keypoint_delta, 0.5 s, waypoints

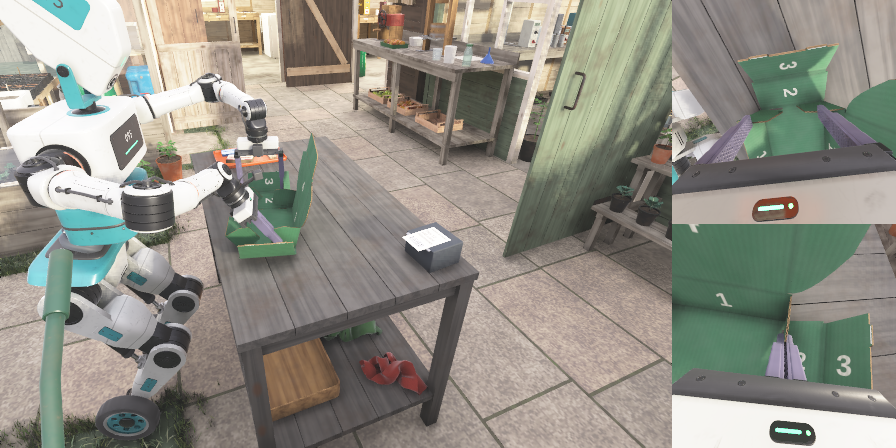R -172 653 936, 54 84 8, 15 0 -99, 2. L -250 595 1175, -1 100 0, 99 1 13, 122. Base. Camera 689, 0 54 84, 100 -1 0

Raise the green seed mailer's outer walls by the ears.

R503477499492502529501502470 L522514503481503497503494500 B500500500
